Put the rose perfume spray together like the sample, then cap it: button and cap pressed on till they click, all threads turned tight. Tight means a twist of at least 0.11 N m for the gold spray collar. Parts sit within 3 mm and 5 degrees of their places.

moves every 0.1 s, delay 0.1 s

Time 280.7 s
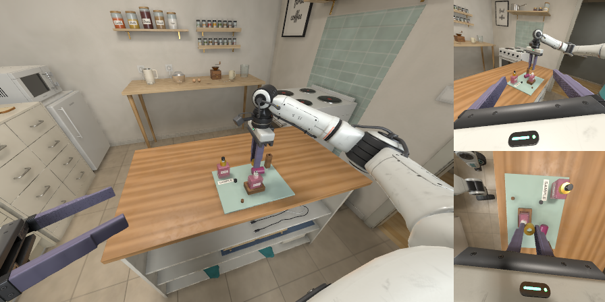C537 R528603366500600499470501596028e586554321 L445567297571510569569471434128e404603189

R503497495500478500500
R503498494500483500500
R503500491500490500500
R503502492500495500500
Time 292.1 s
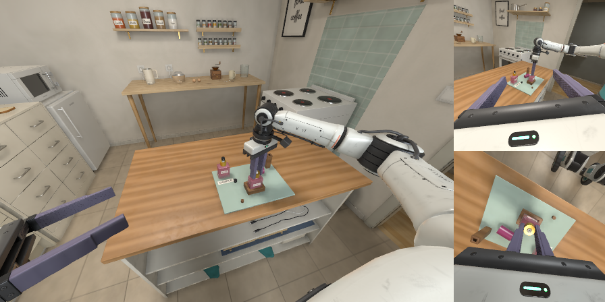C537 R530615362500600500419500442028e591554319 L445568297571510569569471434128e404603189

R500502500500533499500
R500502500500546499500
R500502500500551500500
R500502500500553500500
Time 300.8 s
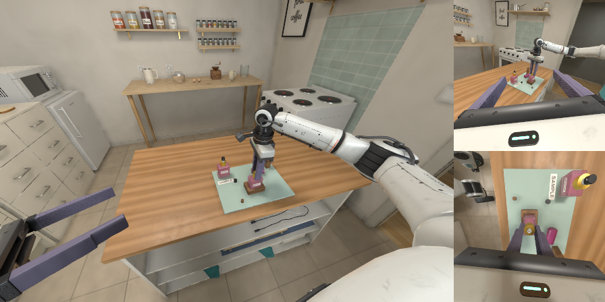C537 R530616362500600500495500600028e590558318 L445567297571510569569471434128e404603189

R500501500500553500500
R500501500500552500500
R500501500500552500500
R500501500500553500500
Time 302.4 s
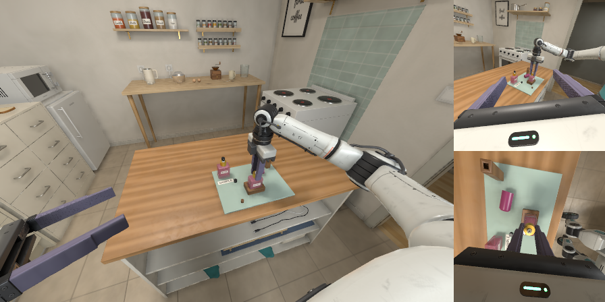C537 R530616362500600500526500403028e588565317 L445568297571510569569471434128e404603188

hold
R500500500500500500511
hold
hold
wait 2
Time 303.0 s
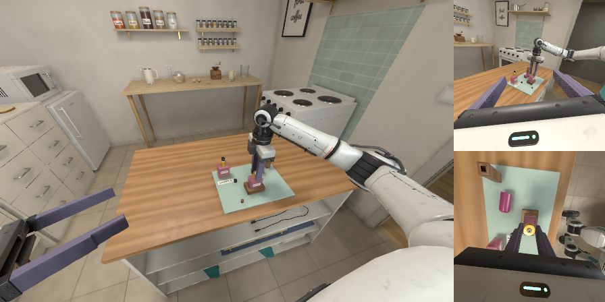C537 R530616362500600500524500403040e588565317 L445568297571510569569471434128e404603189

hold
R500500500500498500500
R500500500500492500500
R500500500500483500500
R500500500500467500500
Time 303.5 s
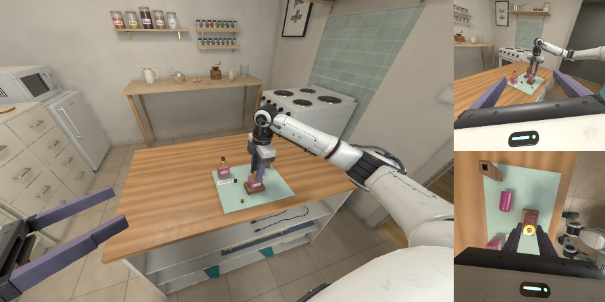C537 R530617362500600500532500405039e588565317 L445568297571510569569471434128e404603189

R500500501500454500500
R500500501500449500500
R500500500500448500500
R500500500500447500500
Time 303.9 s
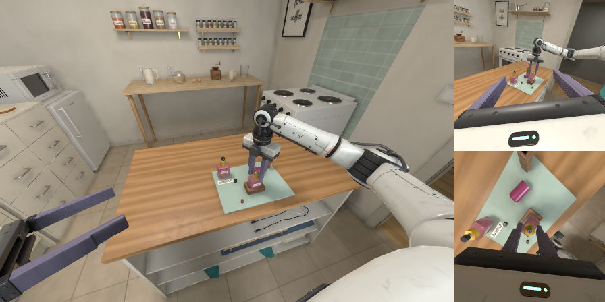C537 R530617362500600500579500438039e589563318 L445568297571510569569471434128e404603189

R500500500500447500500
R500500500499447501500
R500500500499447500500
R500500500500448500500
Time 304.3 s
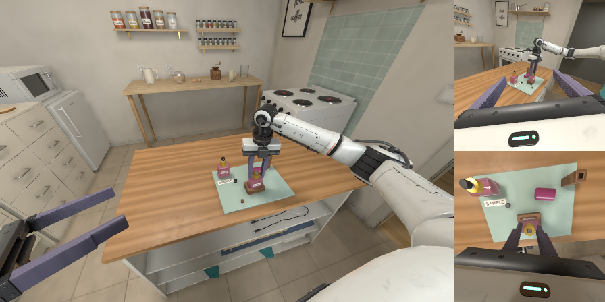C537 R530617362500600500599500513039e589561318 L445568297571510569569471434128e404603189

R500500499500448501500
R500500500500447501500
R500500500500447500500
R500500500500448500500
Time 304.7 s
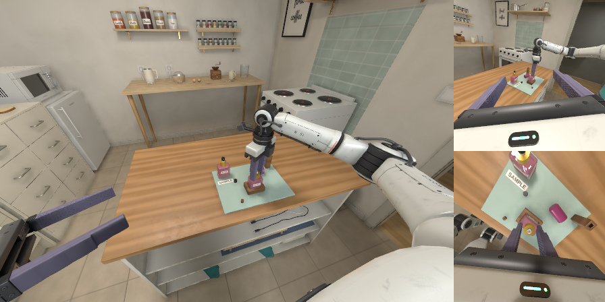C537 R530617362500600500552500586039e590559318 L445568297571510569569471434128e404603189

R500500500500448500500
R500500500500447500500
R500500500500447500500
R500500500500447500500
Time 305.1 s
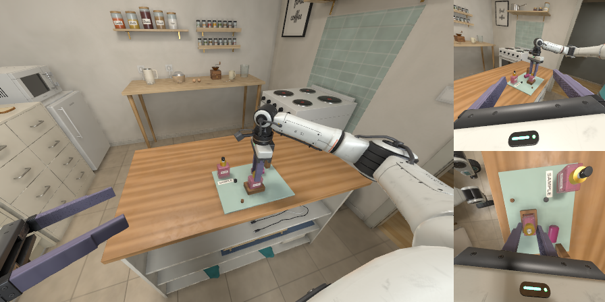C537 R530617362500600500485500599039e590558318 L445568297571510569569471434128e404603189

R500500500500447500500
R500500500500448500500
R500500500499448500500
R500500500499447500500
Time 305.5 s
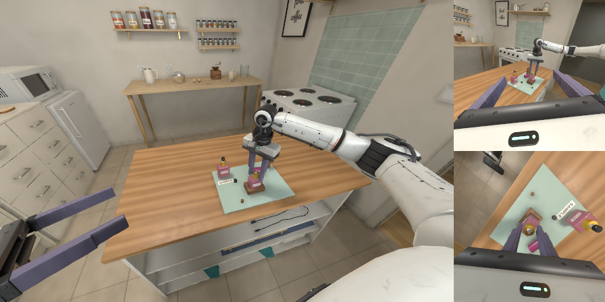C537 R530617362500600500419500559039e591556318 L445568297571510569569471434128e404603189

R500500500500447500500
R500500500500448500500
R500500500500449500500
R500500500500458500500
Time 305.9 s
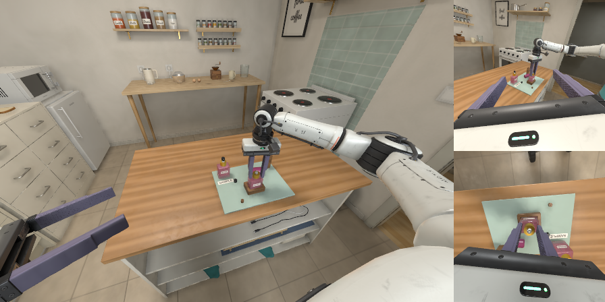C537 R530617362500600500403500475039e591555319 L445568297571510569569471434128e404603189

R501500500500470500500
R500500500500484500500
hold
hold
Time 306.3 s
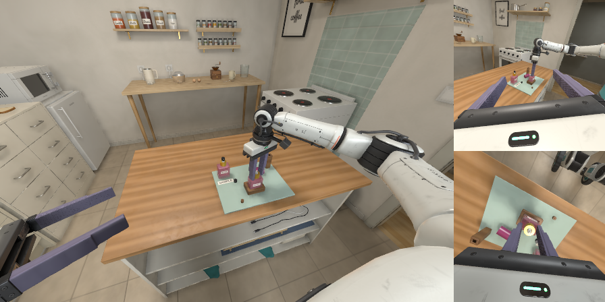C537 R530617362500600500419500441039e591554319 L445568297571510569569471434128e404603189

hold
R500500500500500500461
hold
hold
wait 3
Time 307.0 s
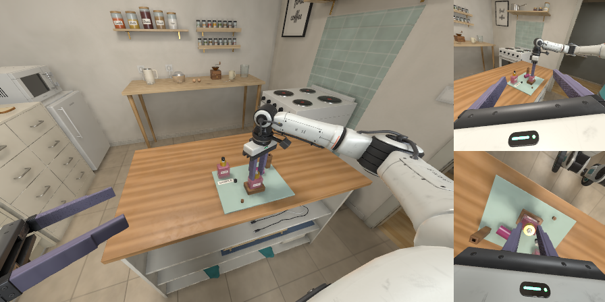C537 R530617362500600500420500441039e591554319 L445568297571510569569471434128e404603189

hold
hold
R500500500500504500500
R500501500500512500500
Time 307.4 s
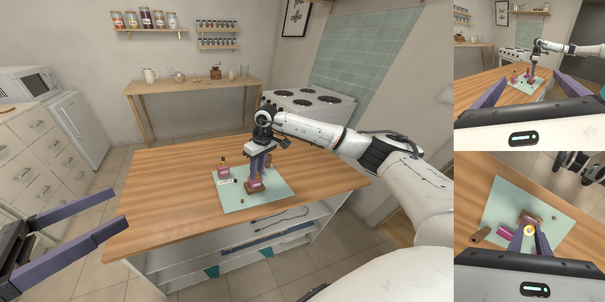C537 R530617362500600500419500441028e591554319 L445568297571510569569471434128e404603189

R500501500500525500500
R500501500500540500500
R500501500500549500500
R500501500500552500500
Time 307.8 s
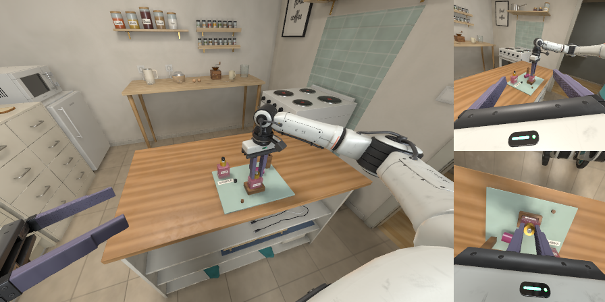C537 R530617362500600500403500474028e591555319 L445568297571510569569471434128e404603189

R500501500500553500500
R500501500500553500500
R500501500500553500500
R500501500500553500500
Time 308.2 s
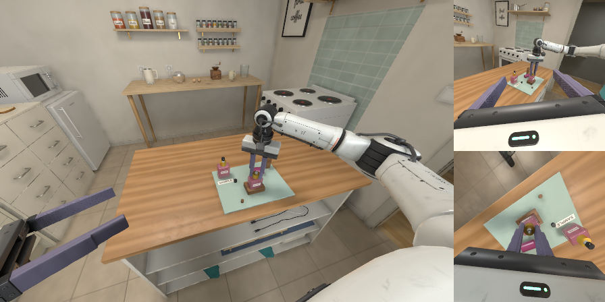C537 R530617362500600500413500550028e591556319 L445568297571510569569471434128e404603189

R500500500500552500500
R500500500500552500500
R500500500500553500500
R500500500500553500500
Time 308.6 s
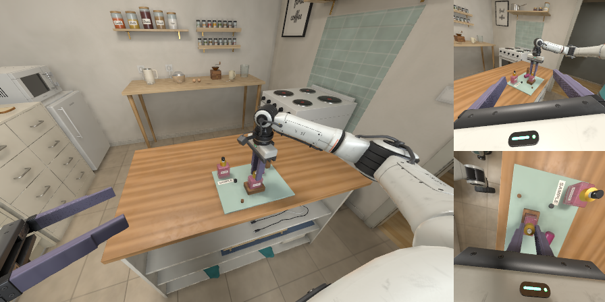C537 R530617362500600500475500597028e590558318 L445568297571510569569471434128e404603189

R500500500500553500500
R500500500500552499500
R500500500500552499500
R500500500500553500500
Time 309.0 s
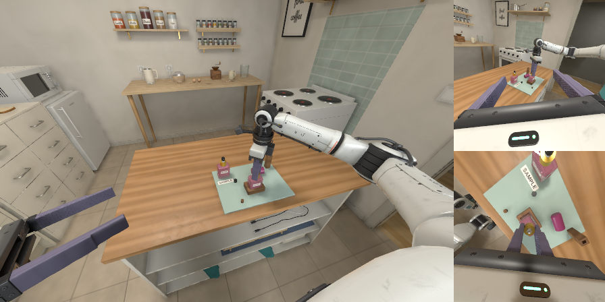C537 R530617362500600500559500581028e590560318 L445568297571510569569471434128e404603189

R500500500500553500500
R500500500500553500500
R500500500500553500500
R500500500500554500500
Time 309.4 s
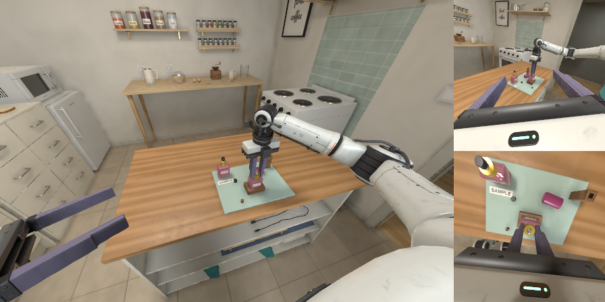C537 R530617362500600499597500525029e589561318 L445568297571510569569471434128e404603188

R500500500500554500500
R500500500500554500500
R500500500500554499500
R500500500500553499500
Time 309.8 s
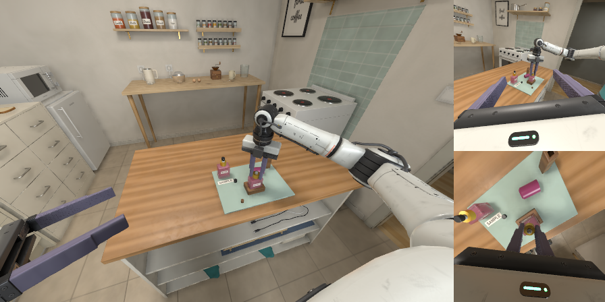C537 R530617362500600500585500448029e589563317 L445568297571510569569471434128e404603189

R500500500500547500500
R500500500500537500500
R500500500500524500500
R500500500500511500500
